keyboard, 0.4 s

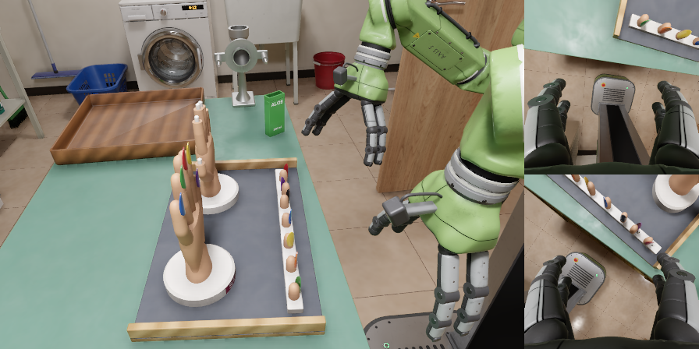R 142 378 614, -29 93 -24, -68 -2 73, 126, tips 18 -73 147, 18 73 147, -18 73 147, -18 -73 147. L 181 378 304, -15 99 9, -22 -12 97, 126, tips 18 74 147, 18 -74 147, -18 -74 147, -18 74 147. Base. Camera 1366, -2 59 81, 100 3 0

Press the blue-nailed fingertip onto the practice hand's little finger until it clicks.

R> a14 r1 s18 i6 q4 x25 thumb 0 14 -1 index 0 -16 -1 middle 0 -16 -1 ring 0 16 -1 L> s1
